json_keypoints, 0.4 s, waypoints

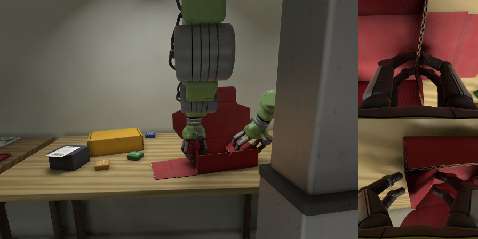R 471 -97 49, 42 21 -88, -15 98 16, 62, tips 18 -38 139, 18 40 139, -18 38 138, -18 -38 139. L 474 128 29, 0 1 -100, -3 100 1, 0, tips 19 3 144, 18 -10 142, -18 -7 140, -18 7 139. Base. Camera -373 316 402, 96 -15 -23, -16 -99 -3
{"right": {"points": [420.8, -122.1, 155.2, 477.3, -137.1, 42.7, 464.9, -57.1, 55.6], "thumb": [18.5, -38.1, 138.9], "index": [18.4, 40.0, 139.0], "middle": [-18.4, 37.5, 138.4], "ring": [-18.4, -37.5, 138.8]}, "left": {"points": [474.3, 126.6, 149.1, 474.2, 137.5, 29.2, 474.8, 117.6, 29.1], "thumb": [18.9, 2.8, 144.5], "index": [18.4, -10.3, 141.7], "middle": [-18.4, -7.3, 140.1], "ring": [-18.4, 6.5, 139.1]}, "base": [0.0, 0.0, 0.000]}

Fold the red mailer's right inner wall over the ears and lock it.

{"right": {"points": [420.4, -119.6, 145.4, 479.7, -136.6, 35.8, 469.3, -62.3, 44.7], "thumb": [18.5, -33.1, 131.9], "index": [18.4, 38.0, 139.0], "middle": [-18.4, 32.4, 130.3], "ring": [-18.4, -32.6, 130.7]}, "left": {"points": [474.7, 126.0, 147.2, 474.1, 136.7, 27.2, 474.7, 116.8, 27.1], "thumb": [19.3, -15.2, 133.7], "index": [18.4, 8.4, 132.2], "middle": [-18.4, 6.5, 133.6], "ring": [-18.4, -6.7, 132.8]}}
